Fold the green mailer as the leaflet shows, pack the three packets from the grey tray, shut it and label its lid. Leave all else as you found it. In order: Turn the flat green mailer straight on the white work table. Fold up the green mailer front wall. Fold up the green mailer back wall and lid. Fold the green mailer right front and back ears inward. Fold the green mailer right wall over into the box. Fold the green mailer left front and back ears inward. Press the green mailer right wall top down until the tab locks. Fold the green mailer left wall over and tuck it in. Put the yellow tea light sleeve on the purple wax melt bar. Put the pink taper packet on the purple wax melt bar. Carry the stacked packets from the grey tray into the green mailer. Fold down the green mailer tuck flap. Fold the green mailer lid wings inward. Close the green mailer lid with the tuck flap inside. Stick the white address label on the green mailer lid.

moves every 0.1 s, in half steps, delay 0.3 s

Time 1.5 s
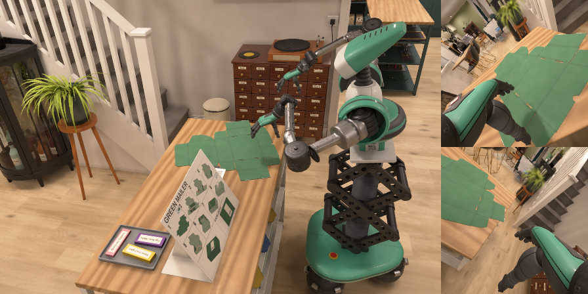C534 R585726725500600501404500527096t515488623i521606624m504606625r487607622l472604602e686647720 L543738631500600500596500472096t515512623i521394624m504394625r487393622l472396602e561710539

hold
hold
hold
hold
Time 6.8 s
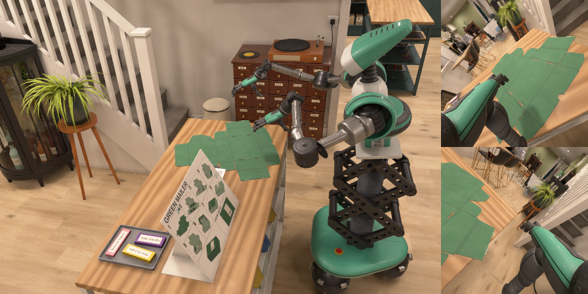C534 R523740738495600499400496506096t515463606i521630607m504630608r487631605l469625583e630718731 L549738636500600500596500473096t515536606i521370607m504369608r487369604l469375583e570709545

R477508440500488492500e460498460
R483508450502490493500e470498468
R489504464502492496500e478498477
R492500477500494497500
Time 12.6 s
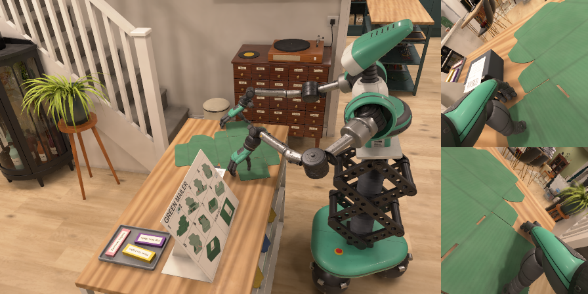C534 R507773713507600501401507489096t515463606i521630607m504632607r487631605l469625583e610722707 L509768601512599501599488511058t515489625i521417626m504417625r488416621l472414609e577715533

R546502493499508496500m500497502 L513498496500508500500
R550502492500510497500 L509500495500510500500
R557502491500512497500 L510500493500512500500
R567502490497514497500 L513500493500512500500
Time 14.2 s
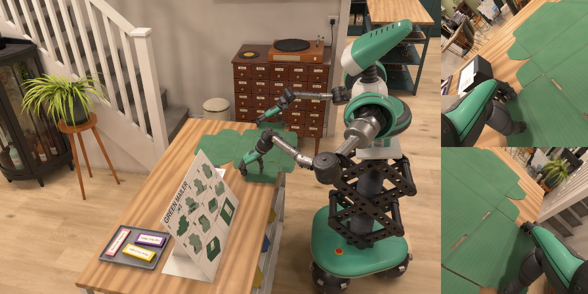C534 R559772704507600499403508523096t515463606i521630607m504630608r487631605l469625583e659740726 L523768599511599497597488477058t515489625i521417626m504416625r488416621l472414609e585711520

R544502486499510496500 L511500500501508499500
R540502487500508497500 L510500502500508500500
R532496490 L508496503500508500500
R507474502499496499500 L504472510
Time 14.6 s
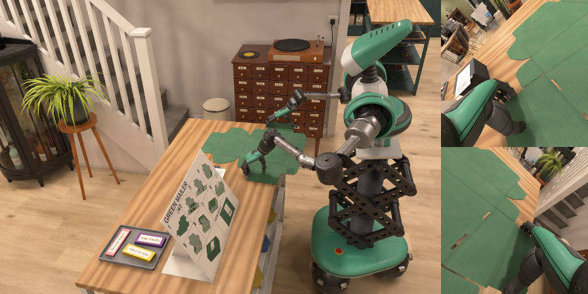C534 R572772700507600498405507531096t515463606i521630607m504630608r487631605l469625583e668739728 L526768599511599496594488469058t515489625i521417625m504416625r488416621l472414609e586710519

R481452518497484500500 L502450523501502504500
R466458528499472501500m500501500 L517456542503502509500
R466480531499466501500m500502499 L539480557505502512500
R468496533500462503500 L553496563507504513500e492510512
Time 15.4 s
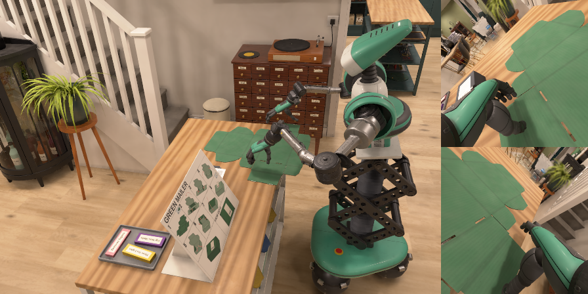C534 R570765705507600499401507512096t515463606i521630607m504630608r487631605l469625583e669734732 L533760610504600499593496462058t515489625i521417626m504416625r488416621l472414609e585711520

R468500533498462504500 L554500564508504514500
R469500534500462506500 L554500564508504514500
R466500534500460506500 L554502564507504513500e486530546
R466500534501460504500 L554500564505504514500
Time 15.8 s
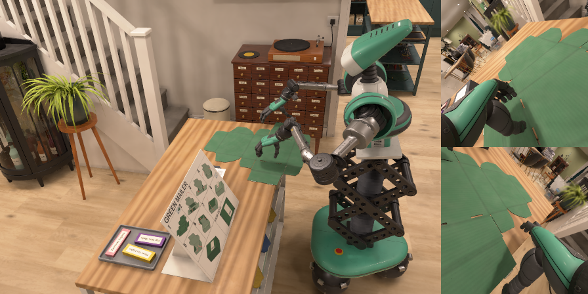C534 R564765712506600499401505484096t515463606i521630607m504630608r487631605l469625583e666731734 L544760623493600503591508460058t515489625i521417626m504416625r488416621l472414609e583716526

R468500533500460503500 L553500566506506516500
R468500533500462503500 L554502564506504516500
R468500533498462504500 L553502563505504514500
R468500533500460506500 L554502564507504513500e493530566
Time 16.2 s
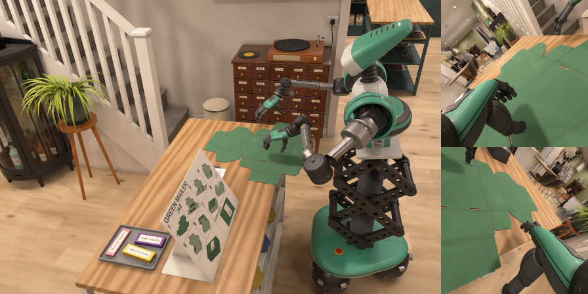C534 R557765718503600500409503458096t515463606i521630607m504630608r487631605l469625583e659730734 L554760636483598508589519458058t515489625i521417626m504416625r488416621l472414609e580722535

R469500531501462504500 L550500560507504513500
R481498521501476501500 L533498538504502510500
R491498508 L514500515501502504500
hold
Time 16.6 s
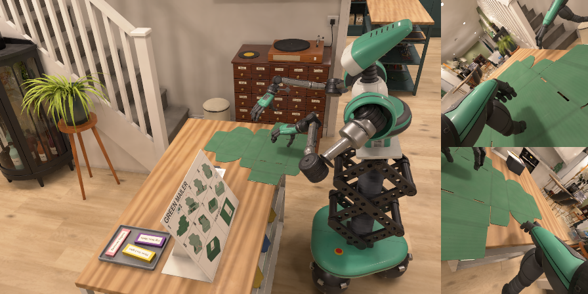C534 R550765725501600500424500435096t515463606i521630607m504630608r487631605l469625583e648729732 L565760649473595513585530457058t515489625i521417626m504416625r488416621l472414609e579730548

hold
hold
R500504500 L503516497503500503500
R499508499 L507532493504500507500
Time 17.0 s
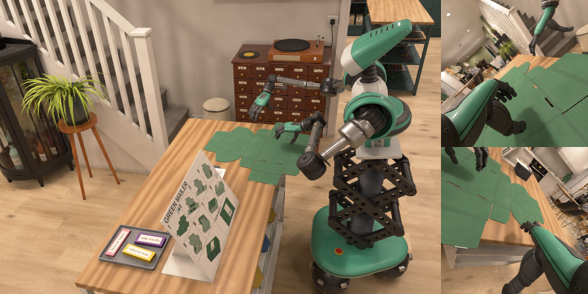C534 R548765728500600500432500427096t515463606i521630607m504630608r487631605l469625583e642728731 L569760654469594516583534456058t515489625i521417626m504416625r488416621l472414609e579732553

R497510494 L509534492507500513500
R496508493 L509522495509500519500
R494512484 L509516495512500524500
R490518477 L509516495513500526500e512510492
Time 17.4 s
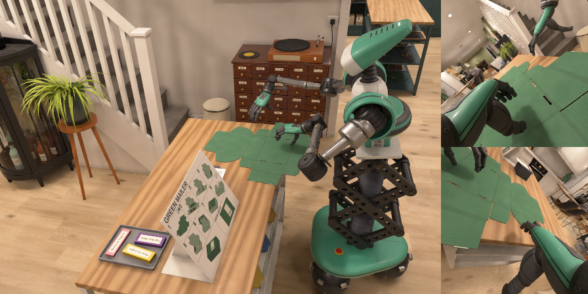C534 R548766728500600500432500427096t515463606i521630607m504630608r487631605l469625583e642728731 L569763654467593517582537457058t515489625i521417626m504416625r488416621l472414609e580733552

R487522471500498500500 L506514495515500527500e510508493
R486520467499496501500 L504512496513500526500t500502499
R477514443499494501500 L503510497508500517500
R468508418500490500500 L500506500503500506500
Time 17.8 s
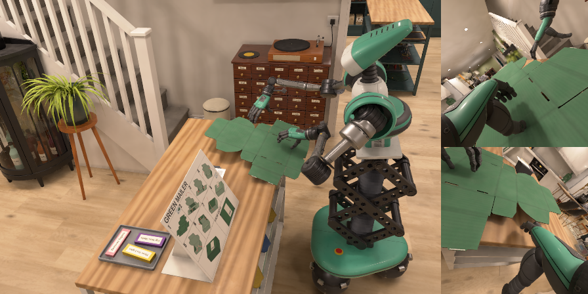C534 R546769725500600500432500427096t515463606i521630607m504630608r487631605l469625583e641730730 L571767653454586524576552460057t515488625i521417626m504416625r488416621l472414609e583736550

R460502404501488501500 L496502504495500488500t500503500
R462502407501488501500 L493500507488500476500
R475500438500492500500 L493498507484500468500
L493496504481500465500
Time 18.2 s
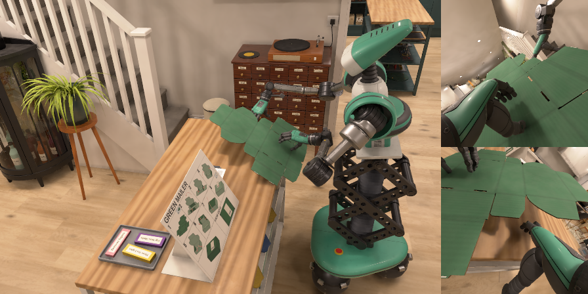C534 R542772714500600500435500424096t515463606i521630607m504630608r487631605l469625583e637732726 L571768652444578529569563464057t515488624i521417626m504416625r488416621l472414609e585737549

L493492504481500465500e481482515
R501498501 L491492505482500463500t500499501e479480519
L490494504482500463500
L489498502482500463500t500499500
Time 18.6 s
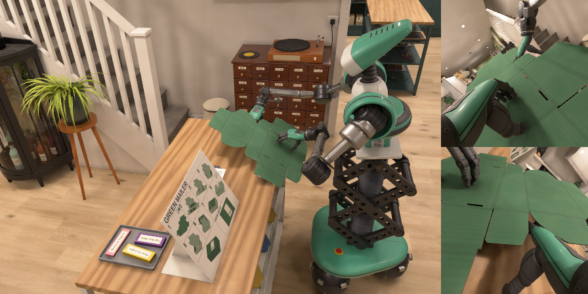C534 R536773701500600500439501420096t515463606i521630607m504630608r487631605l469625583e631733721 L570769653461590520580544458059t515491624i521417626m504416625r488416621l472414609e583736551

Rm501500500 L490502504480500464500
L491508503481500465500
L493516501484498471500i500499500
Rm500501499 L497524500488498478500m500499501
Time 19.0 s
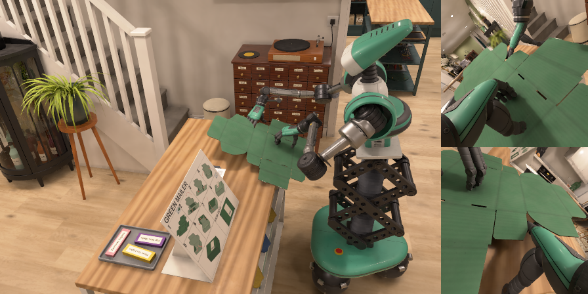C534 R536772701500600500439500421096t515463606i521630607m504630608r487631605l469625583e631733721 L569767654485599508587517454058t515490625i521417626m504417625r488416621l472414609e579732554

L500526497493500487500
Lm500498501
Rm500502499
Li501498500
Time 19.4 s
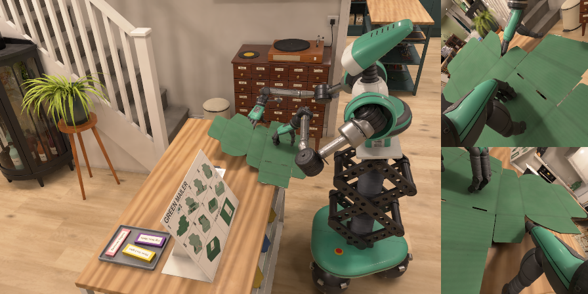C534 R537773701500600500439501421096t515463606i521630607m504629609r487631605l469625583e631733721 L568767654502600499589498454057t515490624i521418625m504418625r488416621l472414609e578731559

Rm500502498 Li501498501
R496492493499496501500 L503522492t500503500i501494501m500494502r500496500l501499501
R492482483499490501500 L505526482m500493502
R487472471499484501500m501503498 L505528476t500504500i502492500m500491501r500496500l501499500
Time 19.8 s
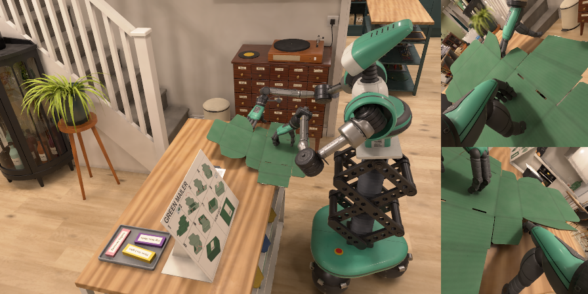C534 R537773701501600500439501421096t515463606i521630607m504630609r487631605l469625583e631733721 L568767654504600499588496453058t515490624i520417625m504417625r488416621l472414609e578731558

R486468467500482500500 L508528479t500505500i501491500m500490501r500496500l500495498
R487468468500480500500i500501499 L509526483i501492500m499490501
R491470470499480501500 L512524489t500506500i501491499m499488501r500495500l499491497
R497468473499478501500 L510524490i501493499m499490501r500496500l499493498
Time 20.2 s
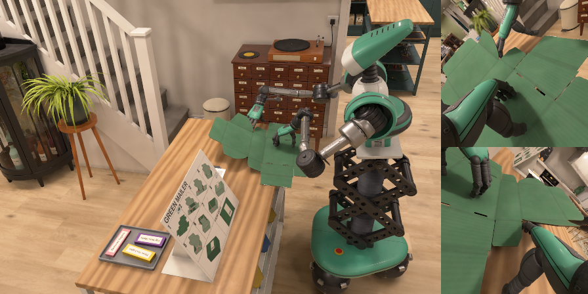C534 R535769698500600500445500416096t515463606i521629608m503630608r487631605l469625583e628732720 L569767652503600499588497453067t515494624i521411625m505413625r487412621l473414610e578731556

R507466475499476501500 L509522492t500506500i501491499m499487501r500494500l499493497e499500499
R518470478499474501500i502503498 L509522492i500495500m500486501l499496498
R526480481500474500500m503504498 L510520493t500506500i500497500m501482501r500493500l499494497
R533490486500480500500m502503498 L512520492t500504500i499502501m501483501r500496500l500497499
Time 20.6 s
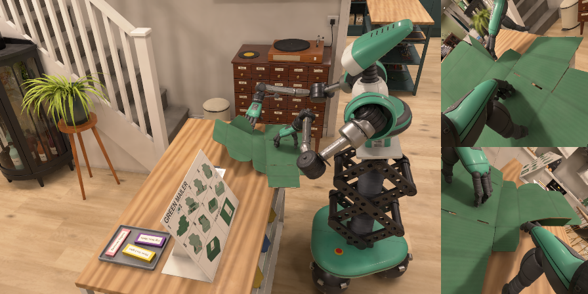C534 R534763692500600500457500410096t515463606i520628608m503630608r487631605l469625583e623729718 L571768650503600499588497454080t515500624i522401625m503408624r487406622l473406607e579732555

R539500492499486499500i500499500m500499501 L510520493t500506499i499499500m501479500r500494500l500495498
R540504493 L507522493t500503500i499499501m501482500r500497500
R538506494m499498501 L506526495t501506498i500495498m502479497r500493499l500495497
R537508493e535508520 L507528493t501503499i500498499m502485498r500497500l500497498
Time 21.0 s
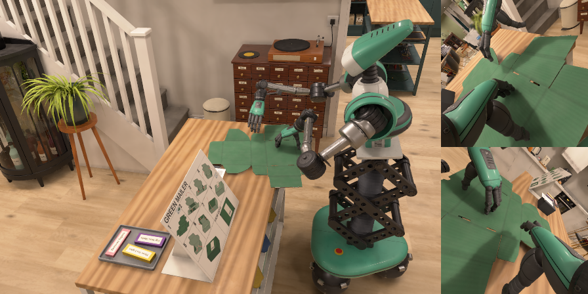C534 R540759688499600500471500404096t515463606i521631606m505633607r487631605l469625583e623729718 L573768649503600499589497454093t515507624i521398625m503399624r487399622l472400605e579732554

R536512491 L507528493496500493500t500507497i500493497m502484495r500493497l500494496
R536516491 L507528493t500503499i500495498m501493499r500498499l500496498
R534520493 L507526493t500507496i500495496m501491495r500493496l500494496
R534520493 L509526492t500504498i501493495m500499499r500496498l499495496
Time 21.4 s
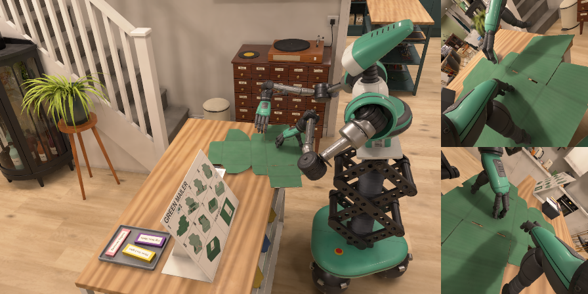C534 R548760687500600500473500404096t515463606i521629607m504630608r487631605l469625583e630731722 L575769648502600499589498454096t515512623i521396625m504383623r487393621l472397603e579732553

R531524493 L509526492t500507496i501488491m500494495r500492495l500492494
R523522495 L506524495t498506496i501491491m499502498
Lt501505497i501493493m499506500l500496497
R493496504500502500500 L500518497t499502498i501497498m499510503r500498499
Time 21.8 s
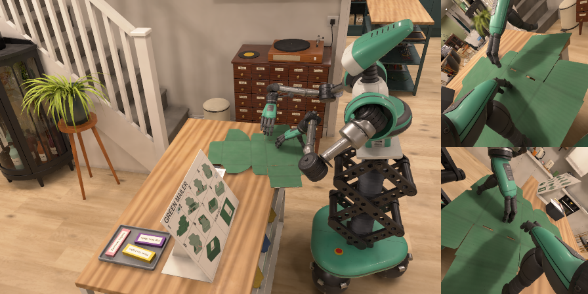C534 R556763685500600500473500404096t515463606i521629607m504630608r487631605l469625583e637734724 L577770647502600500588498453096t515519619i521386619m505372618r487386618l472390598e580733552

R474478510500506500500 Lt500497501i500497499m499514505
R458472517500508500500 Lt500490504i499502502m499515506
R447478519501508499500 Lt501481507i499507504m499518507r500500501
R445494521501510499500 Lt501473507i499512506m499520507
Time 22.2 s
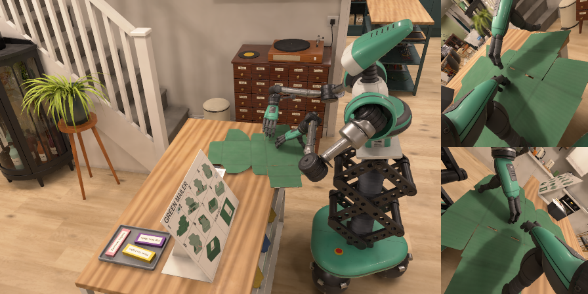C534 R557765685500600500472500404096t515463606i521629607m504630608r487631605l469625583e640735725 L577771647502600499588498453096t515524616i522377612m505369613r487381614l472385594e581733552

R445508521500510500500 Lt501475505i500510504m499520507
R452522534500512500500 Lt501482503i500508503
R458528552501512501500 Lt501489502
R472524573501512501500 Lt501493502i500503502
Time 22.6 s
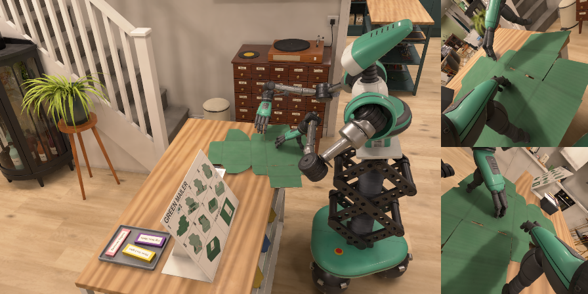C534 R547761689501600500466500406096t515463606i521629607m504630608r487631605l469625583e633732723 L577771647502600499588498453096t515506622i521383615m504373614r487381615l472385594e580733552

R487514583500510503500 Lt500496501i500502501m500513505
R505502588500510500500 Lt500499500i500500501m500511505
R524492584500512500500 Lt500503499i500499500
R537484581500514500500 Lt500506498i500498499m500509504
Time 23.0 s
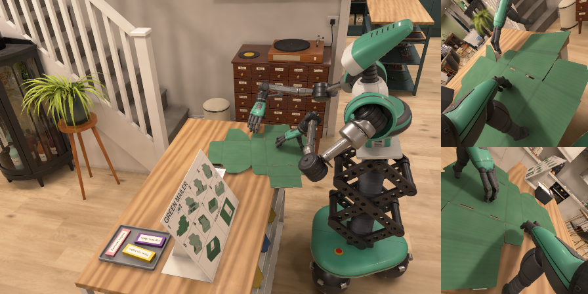C534 R540766700500600500458500409096t515463606i521629607m504630608r487631605l469625583e629730721 L577770647503600499588497453096t516501624i521386616m504377615r487381615l472385594e580733552

R542480578500514500500 Lt500509498i500497499m500508504
R535482561501510499500 Lt500511497i500496498m500507503
R516490532501506499500 Lt500509498m500507504
L502520496t500507498i500497499m500507504
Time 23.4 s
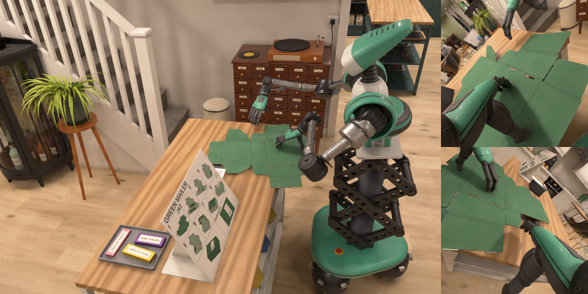C534 R545764717500600500451499413096t515463606i521629607m504630608r487631605l469625583e634728727 L577770647502600499588498453096t515505623i521384616m504378615r487381615l472385594e580733552

R497502500 Lt500503499
Lt500499500i501500500
R493504496500498500500 Li500502500m500508504
R468510472500492500500 Lt500497501i500502501
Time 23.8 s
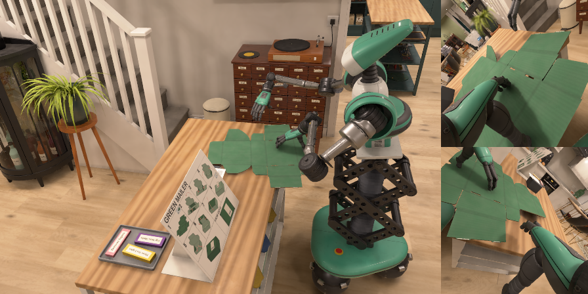C534 R549762723500600500447500415096t515463606i521629607m504630608r487631605l469625583e639727730 L577771647502600499588498453096t515516620i521380614m504377615r487381615l472385594e581733552

R440520444500484500500 Lt500494502i500503502m500509505
R421526426500478500500 Lt501491503i500504502m500510505
R421524424500478500500
R434520417500480500500 Lt500494502
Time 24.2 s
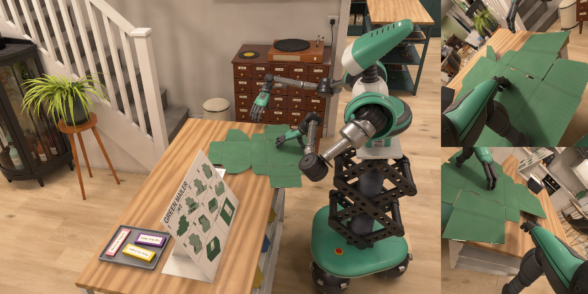C534 R545763719500600500450500413096t515463606i521629607m504630608r487631605l469625583e637727729 L577771647502600499589498454096t515515620i521381615m504377615r487381615l472385594e580733552

R450516408501484501500 Li500501500
R467512400501486501500
R478506400500488500500 Lt500498500i500499500
R490492425500492500500 Lm500509504
